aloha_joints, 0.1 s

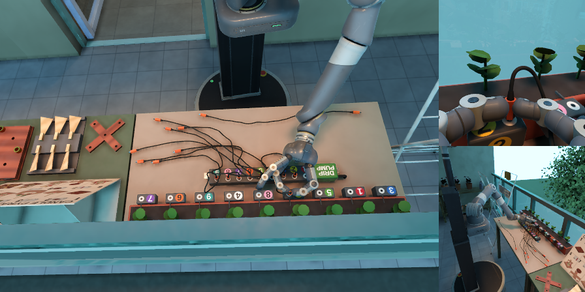R joints -51 73 -36 107 77 -58 116, 745 23 105, 88 -46 -14, -46 -89 4, 3, tips 0 -15 158, 30 95 176, 0 11 161, -30 96 175. Torso joints 741. Base. Camera 961 -172 1009, -42 0 -91, 13 99 -7
[-0.888, 1.277, -0.623, 1.873, 1.352, -1.013, 2.027, 0.02, 0.000, -0.015, 0.158, 0.030, 0.095, 0.176, 0.000, 0.011, 0.161, -0.030, 0.096, 0.175, 0.741, 0.000, 0.000, 0.000]

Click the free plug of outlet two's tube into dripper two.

[-0.901, 1.282, -0.619, 1.884, 1.368, -1.028, 2.046, 0.00, 0.000, 0.001, 0.147, 0.030, 0.095, 0.176, 0.000, -0.016, 0.141, -0.030, 0.095, 0.176, 0.741, 0.000, 0.000, 0.000]
